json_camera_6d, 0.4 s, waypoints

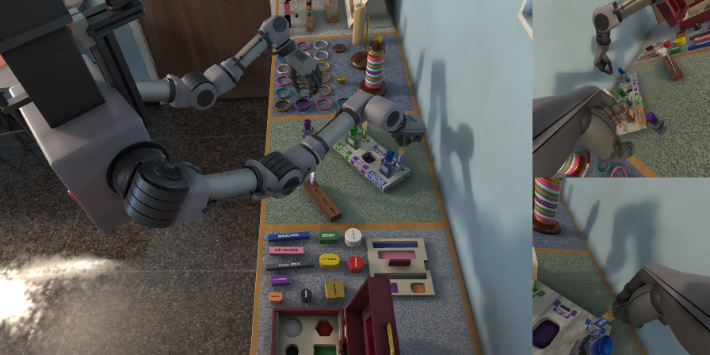R 409 -107 1274, 16 60 78, 84 -50 22, 0, tips 15 40 124, 21 51 126, 5 52 125, -12 43 56, -28 40 50. L 127 -289 1424, 18 67 72, -77 -37 53, 38, tips 15 -20 125, 23 -73 126, 5 -73 125, -13 -73 122, -34 -74 110. Base. Camera 1083, -11 -63 -77
{"right": {"position": [0.409, -0.107, 1.274], "rotation": [-0.525, -0.619, 0.584, 0.836, -0.503, 0.218], "gripper": 0.000, "thumb": [0.015, 0.040, 0.124], "index": [0.021, 0.051, 0.126], "middle": [0.005, 0.052, 0.125], "ring": [-0.012, 0.043, 0.056], "little": [-0.028, 0.040, 0.050]}, "left": {"position": [0.127, -0.289, 1.424], "rotation": [-0.619, 0.646, -0.446, -0.765, -0.369, 0.528], "gripper": 0.038, "thumb": [0.015, -0.020, 0.125], "index": [0.023, -0.073, 0.126], "middle": [0.005, -0.073, 0.125], "ring": [-0.013, -0.073, 0.122], "little": [-0.034, -0.074, 0.110]}, "base": [0.000, 0.000, 0.000]}

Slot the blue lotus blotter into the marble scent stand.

{"right": {"position": [0.410, -0.101, 1.281], "rotation": [-0.520, -0.618, 0.590, 0.838, -0.502, 0.214], "gripper": 0.000, "thumb": [0.017, 0.054, 0.119], "index": [0.020, 0.042, 0.122], "middle": [0.005, 0.047, 0.122], "ring": [-0.012, 0.042, 0.056], "little": [-0.027, 0.039, 0.051]}, "left": {"position": [0.128, -0.289, 1.424], "rotation": [-0.616, 0.645, -0.452, -0.768, -0.363, 0.528], "gripper": 0.039, "thumb": [0.014, -0.020, 0.124], "index": [0.023, -0.074, 0.126], "middle": [0.005, -0.074, 0.125], "ring": [-0.013, -0.073, 0.122], "little": [-0.033, -0.074, 0.110]}, "base": [0.000, 0.000, 0.000]}
